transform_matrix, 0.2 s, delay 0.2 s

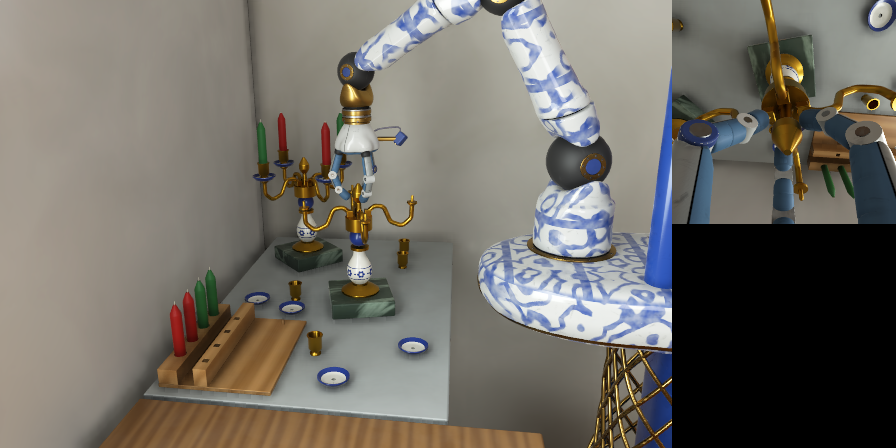R 483 -66 1057, 0 1 -100, 40 92 1, 32, tips 0 -24 146, 21 12 147, -21 12 147. Base. Camera 258 1178 1395, 21 -93 -30, -98 -21 -3
matrix: -0.917 0.398 0.001 0.483 0.398 0.917 0.008 -0.066 0.002 0.008 -1.000 1.057; gripper: 0.032; thumb: 0.000 -0.024 0.146; index: 0.021 0.012 0.147; middle: -0.021 0.012 0.147
base: 0.000 0.000 0.000

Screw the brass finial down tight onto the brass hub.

matrix: -0.872 -0.489 0.005 0.482 -0.489 0.872 0.005 -0.066 -0.007 0.002 -1.000 1.058; middle: -0.021 0.011 0.147
